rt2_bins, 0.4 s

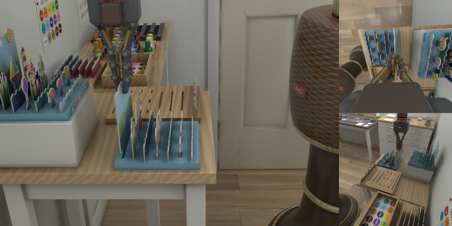R 700 147 952, -1 0 -100, 95 -31 -1, 1. Camera 808 943 1261, -22 -87 -43, -96 26 -4

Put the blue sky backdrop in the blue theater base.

0 128 128 121 128 128 128 255
